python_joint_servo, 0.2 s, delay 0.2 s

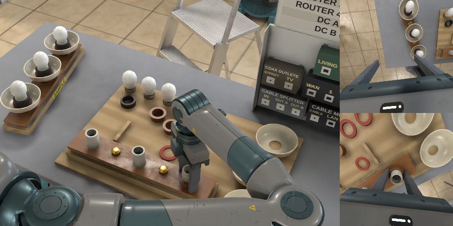R joints 89 68 -87 130 -89 91 -76, 450 -343 926, 0 0 -100, -67 -74 0, 53. L joints -28 135 37 90 129 -90 25, 563 409 1206, 0 0 -100, 0 -100 0, 128. Torso joints 665. Base. Camera -264 -633 1917, 65 31 -70, 43 -90 -1
right.servo_j([1.546, 1.187, -1.521, 2.267, -1.560, 1.595, -1.323])
right.gripper.move(0.053)
left.servo_j([-0.494, 2.359, 0.640, 1.566, 2.245, -1.563, 0.434])
left.gripper.move(0.128)
torso.move(0.665)
base.move(0.000, 0.000, 0.000)

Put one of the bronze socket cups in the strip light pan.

right.servo_j([1.541, 1.186, -1.524, 2.256, -1.564, 1.595, -1.335])
right.gripper.move(0.039)
left.servo_j([-0.496, 2.361, 0.640, 1.562, 2.245, -1.563, 0.432])
base.move(0.000, 0.000, 0.001)
